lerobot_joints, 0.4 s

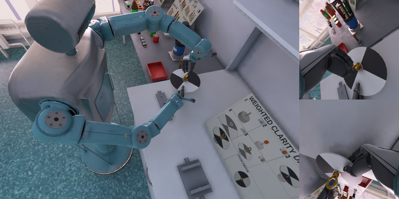R joints 62 -3 -74 56 77 -34 149, 556 200 52, 30 95 1, 0 1 -100, 0, tips 15 36 123, 21 49 124, 4 50 124. L joints 105 26 -111 63 95 -98 152, 572 268 137, 11 -22 -97, 44 -86 25, 13, tips 15 -33 124, 21 -61 125, 4 -61 125. Torso joints 327. Base. Camera 346 -426 825, 1 56 -83, 100 7 5
{"right_j1.pos": 62.0, "right_j2.pos": -3.0, "right_j3.pos": -74.5, "right_j4.pos": 55.6, "right_j5.pos": 77.0, "right_j6.pos": -33.8, "right_j7.pos": 149.3, "right_grip.pos": 0, "right_thumb_x.pos": 15.3, "right_thumb_y.pos": 35.7, "right_thumb_z.pos": 123.0, "right_index_x.pos": 21.0, "right_index_y.pos": 48.9, "right_index_z.pos": 124.2, "right_middle_x.pos": 4.3, "right_middle_y.pos": 49.9, "right_middle_z.pos": 124.0, "left_j1.pos": 105.2, "left_j2.pos": 25.6, "left_j3.pos": -111.3, "left_j4.pos": 63.0, "left_j5.pos": 94.9, "left_j6.pos": -98.4, "left_j7.pos": 151.9, "left_grip.pos": 14, "left_thumb_x.pos": 14.9, "left_thumb_y.pos": -32.7, "left_thumb_z.pos": 124.4, "left_index_x.pos": 21.5, "left_index_y.pos": -61.1, "left_index_z.pos": 125.0, "left_middle_x.pos": 4.0, "left_middle_y.pos": -61.1, "left_middle_z.pos": 125.2, "t1.pos": 327.4, "forward.pos": 0.0, "left.pos": 0.0, "turn_left.pos": 0.0}

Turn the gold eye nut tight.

{"right_j1.pos": 61.9, "right_j2.pos": -3.1, "right_j3.pos": -74.5, "right_j4.pos": 55.4, "right_j5.pos": 77.1, "right_j6.pos": -33.8, "right_j7.pos": 149.0, "right_grip.pos": 0, "right_thumb_x.pos": 19.4, "right_thumb_y.pos": 67.0, "right_thumb_z.pos": 107.9, "right_index_x.pos": 18.3, "right_index_y.pos": 24.4, "right_index_z.pos": 109.5, "right_middle_x.pos": 4.9, "right_middle_y.pos": 41.5, "right_middle_z.pos": 119.2, "left_j1.pos": 104.8, "left_j2.pos": 25.1, "left_j3.pos": -111.0, "left_j4.pos": 62.0, "left_j5.pos": 95.3, "left_j6.pos": -99.1, "left_j7.pos": 154.2, "left_grip.pos": 14, "left_thumb_x.pos": 14.2, "left_thumb_y.pos": -33.0, "left_thumb_z.pos": 123.6, "left_index_x.pos": 21.5, "left_index_y.pos": -61.2, "left_index_z.pos": 125.0, "left_middle_x.pos": 4.0, "left_middle_y.pos": -61.3, "left_middle_z.pos": 125.2, "t1.pos": 327.3, "forward.pos": -0.1, "left.pos": 0.0, "turn_left.pos": 0.0}
